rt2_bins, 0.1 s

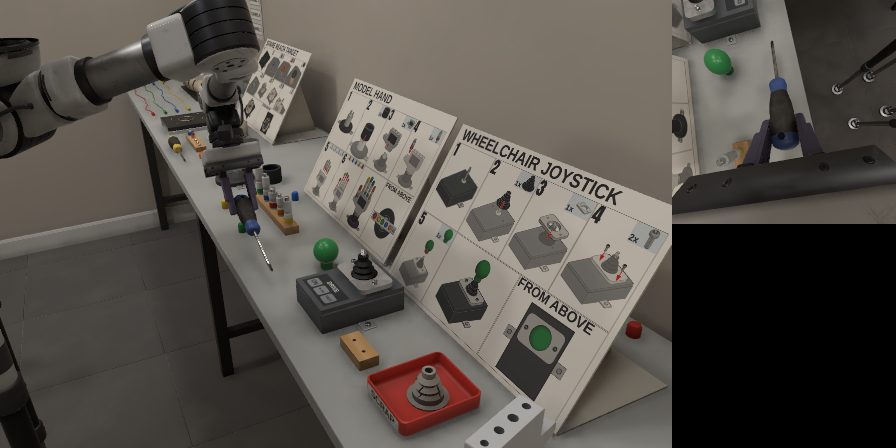R 592 -23 92, -9 -48 -87, -98 17 0, 32. Base. Camera 172 -987 541, 50 75 -43, 82 -57 -4

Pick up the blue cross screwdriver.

0 128 124 143 151 124 127 203 128 128 128
